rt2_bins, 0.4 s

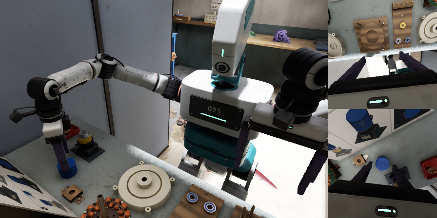R 544 -363 68, 0 0 -100, -56 -83 0, 76. L 382 220 198, 0 0 -100, 0 -100 0, 128. Base. Camera 805 194 574, -73 -46 -51, -54 84 2

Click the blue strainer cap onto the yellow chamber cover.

0 129 128 122 128 128 128 103 128 128 128 128 128 128 0 128 128 128
